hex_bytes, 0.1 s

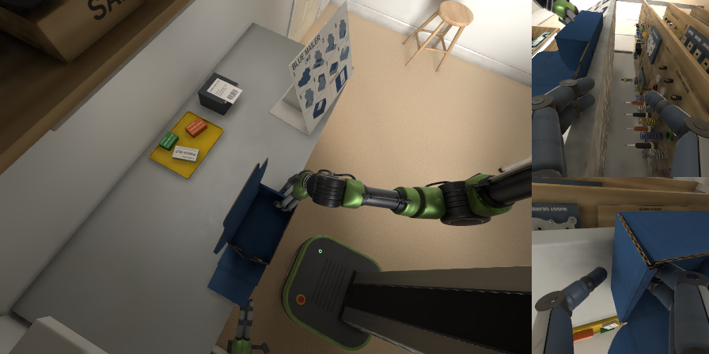R 124 783 251, -48 87 -10, -26 -25 -93, 33, tips 0 -25 145, 12 26 146, -12 25 146. L 17 875 -80, 10 3 99, -2 100 -3, 60, tips 0 39 146, 12 -38 147, -12 -38 147. Base. Camera 1617, 8 92 38, 100 -9 0

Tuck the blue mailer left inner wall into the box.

79384D76281E83F8B9BB5800800800800800800800800800800800800800800800846800800800800800800800800800800800800
